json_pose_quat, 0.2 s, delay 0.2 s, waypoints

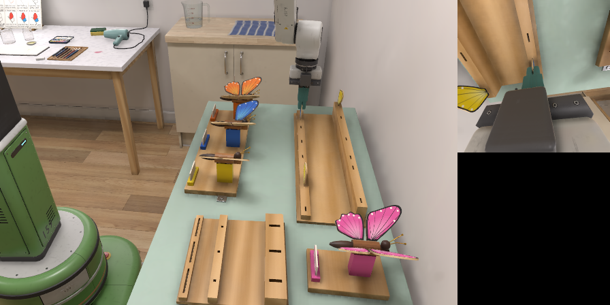R 838 204 71, -2 -7 -100, -99 11 1, 2. Base. Camera 630 -910 638, -2 83 -56, 100 2 -2
{"arm": {"position": [0.838, 0.204, 0.071], "rotation": [0.032, 0.667, -0.744, 0.019], "gripper": 0.002}, "base": [0.000, 0.000, 0.000]}

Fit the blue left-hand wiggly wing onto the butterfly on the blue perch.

{"arm": {"position": [0.838, 0.204, 0.081], "rotation": [0.026, 0.674, -0.738, 0.013], "gripper": 0.000}, "base": [0.000, 0.000, -0.001]}
